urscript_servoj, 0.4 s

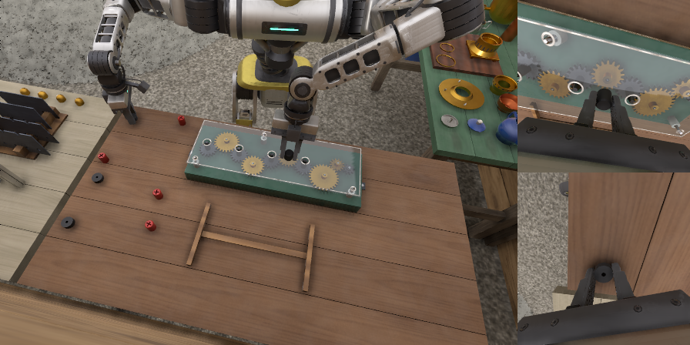R joints 103 123 -112 126 -102 85 -98, 196 -478 856, 0 0 -100, 98 21 0, 28. L joints 125 15 -123 121 -86 54 90, 372 32 933, 25 -4 -97, 16 99 0, 23. Torso joints 378. Base. Camera 809 -50 1559, -51 0 -86, -4 100 2
servoj([1.7913, 2.1502, -1.9491, 2.2002, -1.7835, 1.4862, -1.7052]) # right
rq_move(190) # right
servoj([2.1878, 0.2584, -2.1550, 2.1061, -1.4957, 0.9406, 1.5641]) # left
rq_move(201) # left
set_torso([0.378])
set_base([0.000, 0.000, 0.0000])

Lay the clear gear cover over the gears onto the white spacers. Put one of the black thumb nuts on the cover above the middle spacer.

servoj([1.7912, 2.1498, -1.9500, 2.2001, -1.7843, 1.4855, -1.7047]) # right
rq_move(255) # right
servoj([2.1684, 0.2519, -2.1706, 2.1096, -1.5304, 0.9249, 1.5853]) # left
rq_move(255) # left
